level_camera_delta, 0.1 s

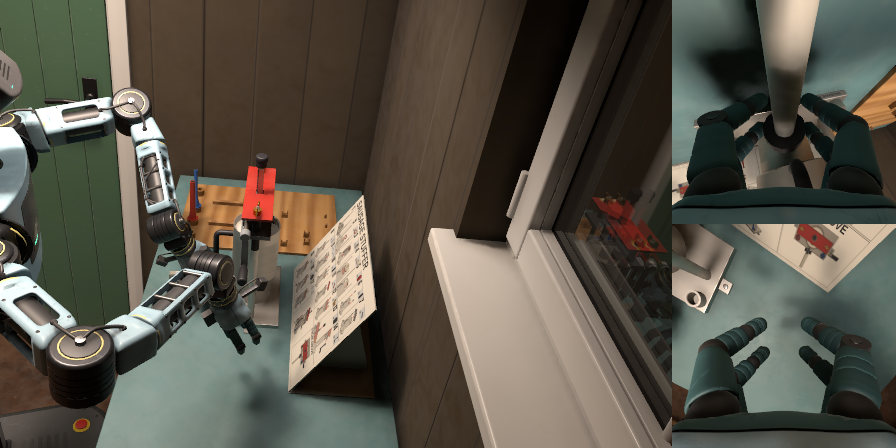R -74 962 939, 28 94 19, 56 0 -83, 34, tips 19 -25 131, 19 25 131, -19 25 131, -19 -25 131. L -176 1046 1208, 45 86 24, -4 -25 97, 34, tips 19 25 131, 19 -24 131, -19 -28 131, -19 29 132. Base. Camera 1870, 7 57 82, 99 -13 0

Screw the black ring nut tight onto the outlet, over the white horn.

R500500500500500500501r500499500 L500498500501500499523t500511500i500488500m500512496r500483492 B500500500
